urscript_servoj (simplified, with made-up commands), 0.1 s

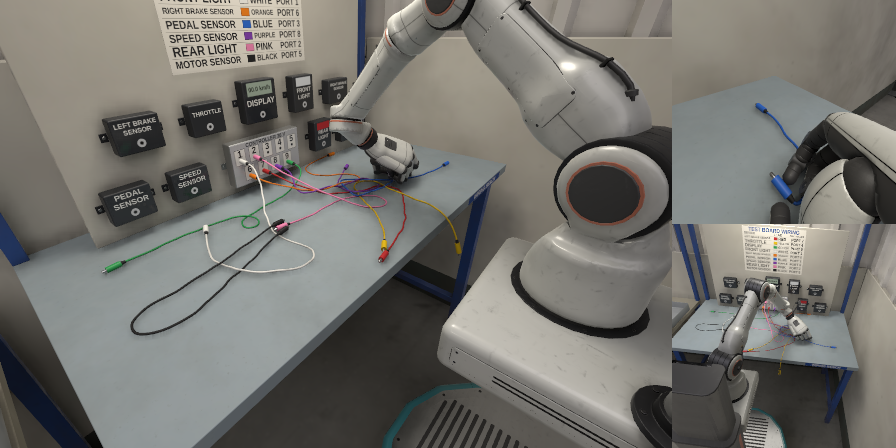R joints 17 47 86 -74 79 151, 608 -379 1, 26 -44 -86, -86 -51 0, 12, tips 24 43 155, 25 91 157, 9 62 105, -14 57 94, -30 56 84. Torso joints 488. Base. Camera 85 503 422, 57 -64 -52, -76 -65 -2
servoj([0.3005, 0.8278, 1.4997, -1.2977, 1.3732, 2.6333])
rq_move(233)
set_thumb([0.024, 0.043, 0.155])
set_index([0.025, 0.091, 0.157])
set_middle([0.009, 0.062, 0.105])
set_ring([-0.014, 0.057, 0.094])
set_little([-0.030, 0.056, 0.084])
set_torso([0.488])
set_base([0.000, 0.000, 0.0000])

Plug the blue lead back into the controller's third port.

servoj([0.3008, 0.8335, 1.5008, -1.2971, 1.3693, 2.6404])
rq_move(234)
set_index([0.024, 0.090, 0.157])
set_ring([-0.014, 0.058, 0.093])
